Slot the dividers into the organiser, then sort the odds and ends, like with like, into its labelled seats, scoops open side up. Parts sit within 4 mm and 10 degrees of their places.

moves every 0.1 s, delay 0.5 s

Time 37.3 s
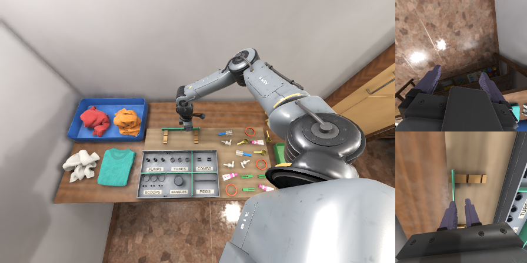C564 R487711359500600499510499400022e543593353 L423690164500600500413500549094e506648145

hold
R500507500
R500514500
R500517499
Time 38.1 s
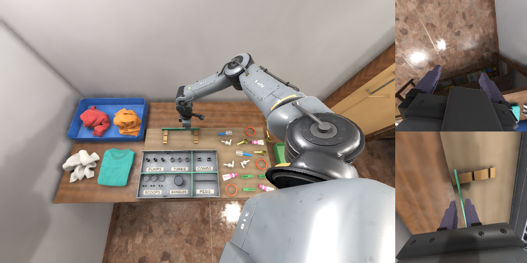C564 R486717361500600500501500400022e539596351 L423690164500600500413500549094e506648145

hold
hold
R500500501500500500478
hold
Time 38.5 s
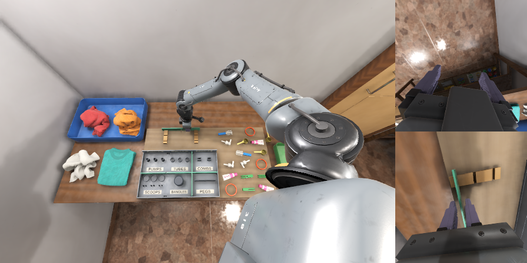C564 R486723361500600500501500400022e537600349 L423690164500600500413500549094e506648145

hold
hold
hold
hold
hold
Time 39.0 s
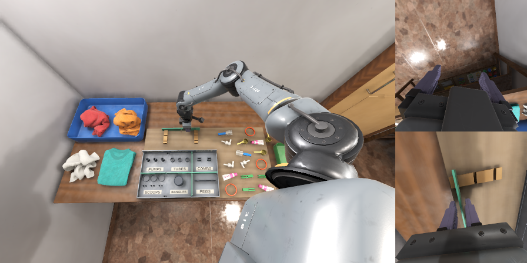C564 R486723361500600500501500400022e537600349 L423690164500600500413500549094e506648145

hold
R500488500
R499477498500499500500
R495470490500494500500
R490469479500488500500
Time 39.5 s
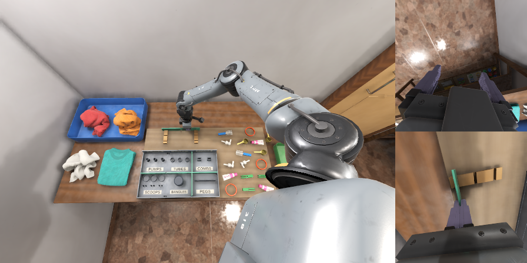C564 R486723361500600500501500400003e537600349 L423690164500600500413500549094e506648145

R482475464499477500500
R476483452499466500500e479490498
R473489446500462500500e472492494
R473491446500462500500e467496490
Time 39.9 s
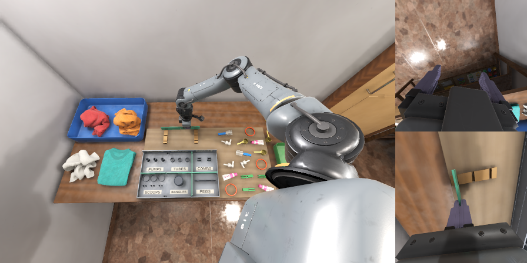C564 R485715359500600500505500400003e540595352 L423690164500600500413500549094e506648145

R474493446499462500500e465498487
R474494446499462500500
R474495447499462501500
R475497450499462501500
